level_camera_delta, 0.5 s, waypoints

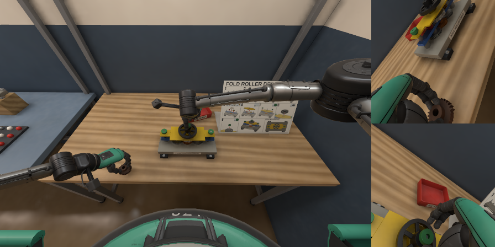R 9 418 375, 1 100 0, 15 0 99, 35, tips 14 22 124, 24 72 126, 6 72 125, -10 40 61, -22 40 55. L -276 542 220, 0 100 0, -59 0 -81, 20, tips 15 -27 124, 23 -62 125, 6 -63 126, -10 -43 56, -22 -41 51. Base. Head 0 47. Camera 605, 0 75 66, 100 0 0

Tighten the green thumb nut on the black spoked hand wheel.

R501501499499388501499t501500500i499500500m500500500r500500504l501500503 L500500500500500500485t501486497i500506498m499507497r500500500l500500500 B500500500 E500499
